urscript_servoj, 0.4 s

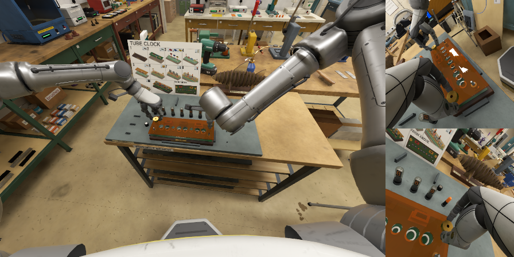R joints 105 48 -120 135 49 -76 142, 552 -118 88, 0 -1 -100, 93 -37 0, 12, tips 15 30 134, 16 71 135, 7 47 70, -11 46 62. L joints 82 59 -83 102 123 -54 -56, 602 141 86, 0 1 -100, 20 98 1, 13, tips 15 -31 134, 16 -71 135, 7 -48 68, -11 -46 61. Torso joints 720. Base. Head -4 50. Camera 134 -4 554, 64 -5 -77, -7 -100 0
servoj([1.8249, 0.8292, -2.0880, 2.3582, 0.8513, -1.3250, 2.4746]) # right
rq_move(224) # right
set_thumb([0.015, 0.030, 0.134]) # right
set_index([0.016, 0.071, 0.135]) # right
set_middle([0.007, 0.047, 0.070]) # right
set_ring([-0.011, 0.046, 0.062]) # right
servoj([1.4229, 1.0237, -1.4470, 1.7726, 2.1490, -0.9353, -0.9736]) # left
rq_move(224) # left
set_thumb([0.015, -0.031, 0.134]) # left
set_index([0.016, -0.071, 0.135]) # left
set_middle([0.007, -0.048, 0.068]) # left
set_ring([-0.011, -0.046, 0.061]) # left
set_torso([0.720])
set_base([0.000, 0.000, 0.0000])
set_head([-0.0707, 0.8684])

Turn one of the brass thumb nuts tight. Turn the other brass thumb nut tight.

servoj([1.7930, 1.0080, -2.1904, 2.3519, 0.4609, -0.9160, 1.9954]) # right
rq_move(221) # right
set_thumb([0.015, 0.029, 0.134]) # right
set_index([0.016, 0.072, 0.135]) # right
set_middle([0.007, 0.047, 0.073]) # right
set_ring([-0.011, 0.045, 0.065]) # right
servoj([1.5959, 1.1316, -1.8241, 2.0614, 1.5041, -0.4335, 0.1067]) # left
rq_move(219) # left
set_thumb([0.015, -0.030, 0.134]) # left
set_index([0.017, -0.072, 0.135]) # left
set_base([0.000, 0.000, 0.0005])
